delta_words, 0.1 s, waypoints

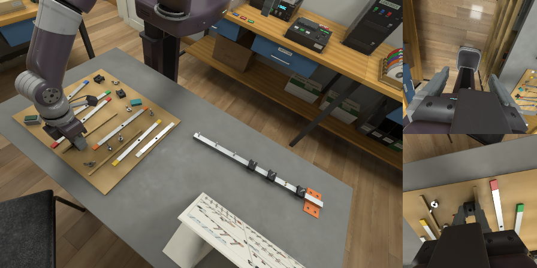R -302 562 316, 1 100 -1, -84 1 55, 25. L 305 271 789, 0 100 0, -55 0 -83, 94. Base. Camera 593, 13 81 57, 99 -16 0

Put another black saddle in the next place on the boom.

R up 20 tipaway 0 close 24 L down 1 tipaway 0
